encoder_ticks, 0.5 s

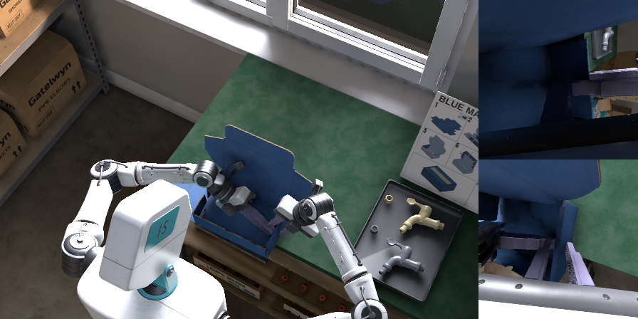R joints 89 51 -79 106 107 -79 54, 445 -125 797, -1 44 -90, 2 -90 -44, 31. L joints 66 28 -70 102 91 -54 65, 440 -99 766, 1 -79 -62, 1 -62 79, 0. Torso joints 152. Base. Camera -314 -509 2549, 44 29 -85, 50 -86 -3
3060,2626,1151,3249,3271,1150,2660,31,2803,2369,1251,3214,3083,1438,2787,0,152,0,0,2048

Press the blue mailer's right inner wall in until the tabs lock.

2935,2742,1199,3229,3454,1293,2439,35,2805,2348,1250,3205,3074,1446,2800,0,150,0,0,2048
